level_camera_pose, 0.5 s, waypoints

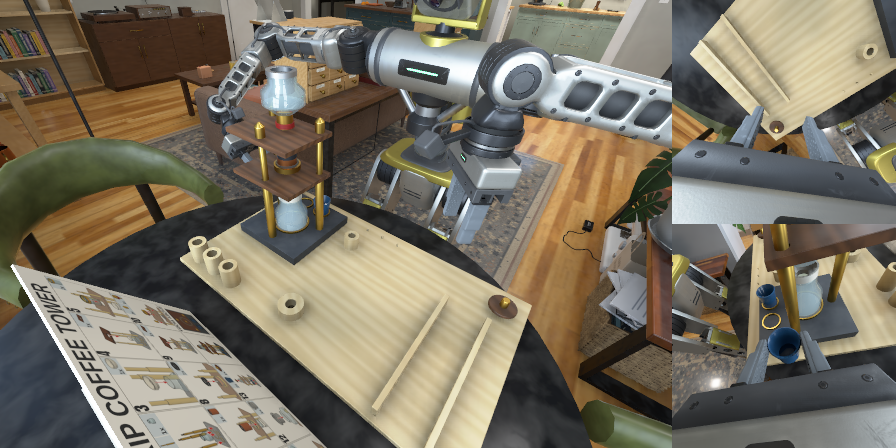R -171 428 741, 65 57 -50, -60 0 -80, 44. L 198 291 366, 0 100 0, -2 0 100, 56. Base. Camera 1296, 2 64 77, 100 -4 0
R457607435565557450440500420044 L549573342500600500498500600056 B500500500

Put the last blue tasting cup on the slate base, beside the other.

R479611433554557438424500435037
